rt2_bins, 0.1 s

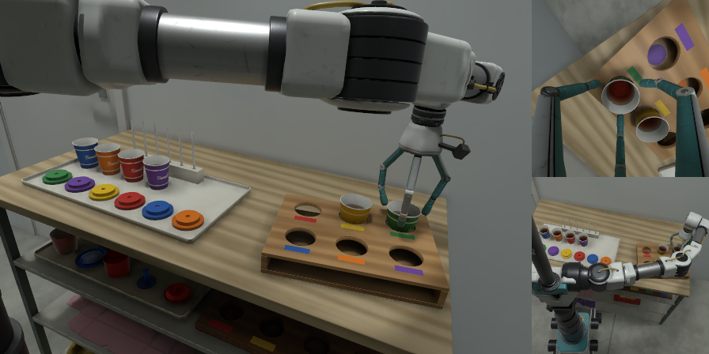R 436 -727 87, 0 0 -100, -32 95 0, 86, tips 0 -49 199, 43 24 199, -43 25 199. Base. Camera -289 -568 478, 88 19 -43, 23 -97 5

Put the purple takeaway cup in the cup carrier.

0 130 138 137 128 128 128 129 128 128 128 128 128 128 128 128 128 128 128 128
